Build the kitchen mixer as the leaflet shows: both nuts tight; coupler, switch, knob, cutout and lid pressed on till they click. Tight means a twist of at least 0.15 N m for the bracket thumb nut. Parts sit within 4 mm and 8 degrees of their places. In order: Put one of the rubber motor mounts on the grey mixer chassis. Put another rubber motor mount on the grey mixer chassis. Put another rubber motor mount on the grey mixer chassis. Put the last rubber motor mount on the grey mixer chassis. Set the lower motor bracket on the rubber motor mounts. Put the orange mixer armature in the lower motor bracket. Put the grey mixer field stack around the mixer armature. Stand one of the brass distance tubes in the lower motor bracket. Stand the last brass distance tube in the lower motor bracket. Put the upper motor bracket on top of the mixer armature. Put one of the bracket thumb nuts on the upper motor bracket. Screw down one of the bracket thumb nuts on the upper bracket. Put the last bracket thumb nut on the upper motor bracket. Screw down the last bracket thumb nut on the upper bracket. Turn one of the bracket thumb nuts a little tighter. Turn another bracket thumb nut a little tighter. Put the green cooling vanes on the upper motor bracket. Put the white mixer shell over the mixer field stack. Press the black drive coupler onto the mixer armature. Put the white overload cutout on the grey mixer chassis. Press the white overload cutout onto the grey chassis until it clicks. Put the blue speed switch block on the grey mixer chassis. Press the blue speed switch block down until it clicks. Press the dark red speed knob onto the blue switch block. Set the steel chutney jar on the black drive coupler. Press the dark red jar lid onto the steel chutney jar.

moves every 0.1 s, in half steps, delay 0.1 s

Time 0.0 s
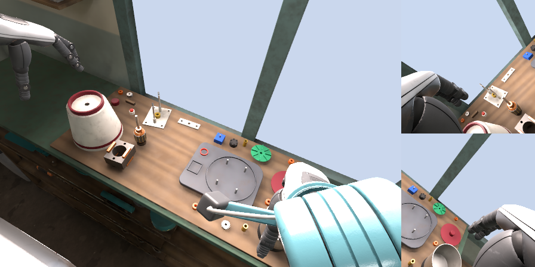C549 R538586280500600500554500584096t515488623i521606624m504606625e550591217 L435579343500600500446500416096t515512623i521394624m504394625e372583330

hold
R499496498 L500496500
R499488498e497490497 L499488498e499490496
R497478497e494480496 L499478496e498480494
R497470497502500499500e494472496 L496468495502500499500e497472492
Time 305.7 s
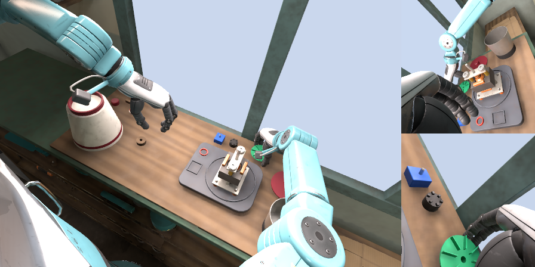C549 R565659360500600501495499600066t515506624i524587625m507587625e546594270 L483608340500600500400500495026t515474624i524432625m506433625e396555377

Rt500505500i500498500m500498500
Rt500507500i500498500m500498500
R500498500i500496500m500497500
R500488500t500507500m500496500
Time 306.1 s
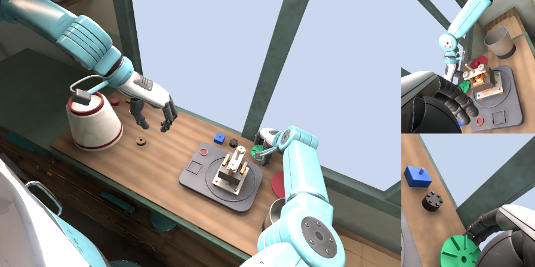C549 R565659360500600501495499600061t515509624i524586625m507585625e546594270 L483608340500600500400500495026t515474624i524432625m506433625e396555377

R499470498i499494500e515480489
R494444489t501506500m500497500e531466473
R489420480t501506500i499494500e543456458
R484406472501498502500t501507500e546452449
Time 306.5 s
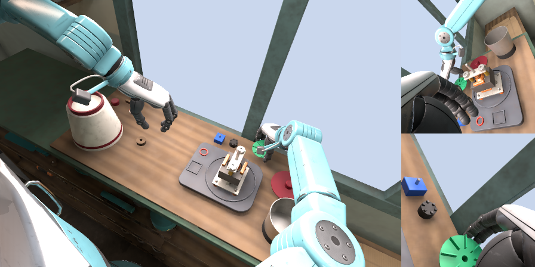C549 R564649358501600502496498600059t515510624i524585625m506582625e552588265 L483608340500600500400500495026t515474624i524432625m506433625e396555377

R478400465499496503500 Le500496500
R467402456497490505500t501506500i500496500m500500499
R454408452499484509500t501504500
R441420448498476513500t500503500i500497500m500499500
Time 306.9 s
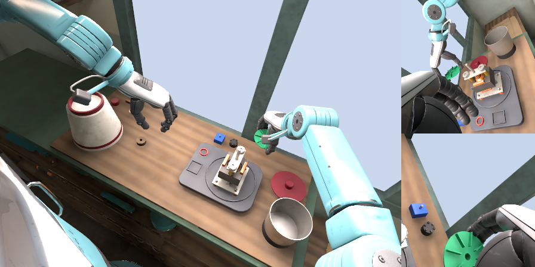C549 R558631351498600501491499600055t515512625i524583625m506581625e558581257 L483608340500600500400500495026t515474624i524432625m506433625e396555377

R431432445494470515500t500502500
R430446447495468516500t500501500i500498500m500500501e510480472
R434456453495468516500
R448478463496474514500t500501500
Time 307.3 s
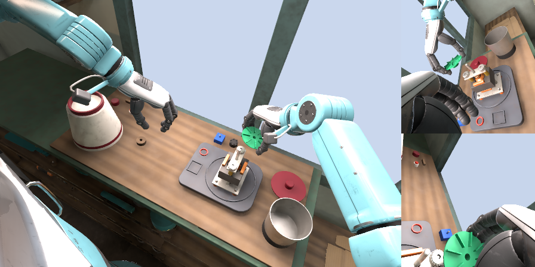C549 R544618340489599498471499596055t515512625i524583625m506581625e562576248 L483607340500600500400500495026t515474624i524432625m506433625e396555377

R462498475497482509500
R479506488498490507500t500501500
hold
R499500498
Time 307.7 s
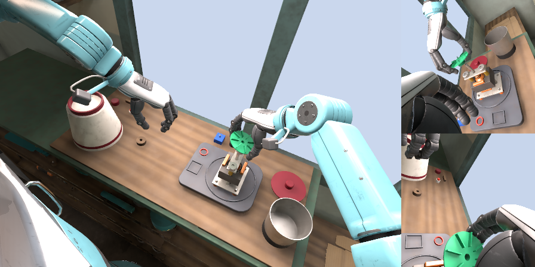C549 R537617335484599495461498592056t515511625i524583625m506581626e562576246 L483608340500600500400500495026t515474624i524432625m506433625e396554377

hold
hold
R497504499499500485500
R493506498499500471500
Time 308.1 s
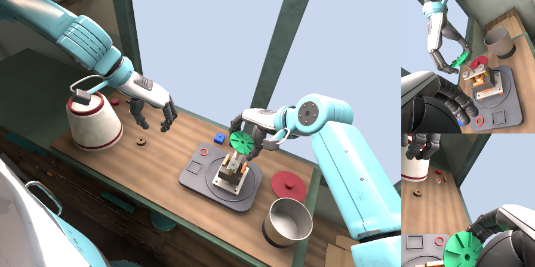C549 R537617335484599494461499592056t515511625i524583625m506581626e562576246 L483608340500600500400500495026t515474624i524432625m506433625e396554377

R491506497499500465500
R492504496498500469500t500501500
R497506497497500480500
R499506498
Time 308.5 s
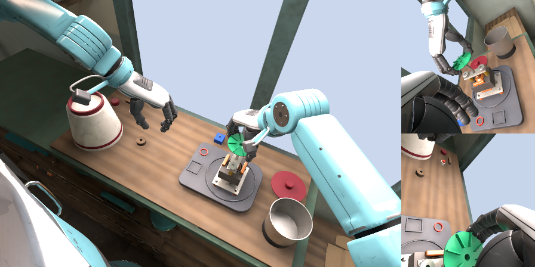C549 R537618334507600493462509592056t515511625i524583625m506581626e562573247 L483608340500600500400500495026t515474624i524432625m506433625e396554377

R500506500
R500508500
hold
hold
